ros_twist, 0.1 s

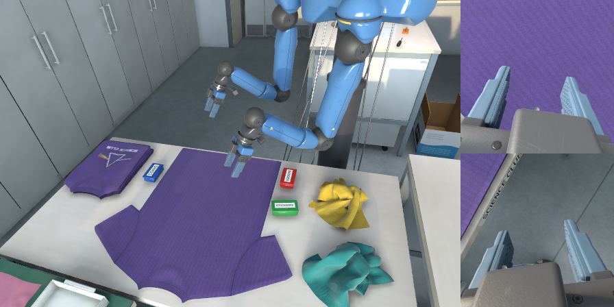R 458 -270 942, 47 0 -88, 0 -100 0, 60. L 527 170 941, 47 0 -88, 0 -100 0, 60. Base. Camera 809 986 1713, -25 -74 -63, -92 39 -8

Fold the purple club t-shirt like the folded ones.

right_twist: {linear: {x: -0.004, y: -0.010, z: -0.091}, angular: {x: 0.00, y: 0.00, z: 0.00}}
right_gripper: {position: 0.060}
left_twist: {linear: {x: 0.000, y: 0.005, z: -0.086}, angular: {x: 0.00, y: 0.00, z: 0.00}}
left_gripper: {position: 0.060}
cmd_vel: {linear: {x: 0.000, y: 0.000}, angular: {z: 0.00}}
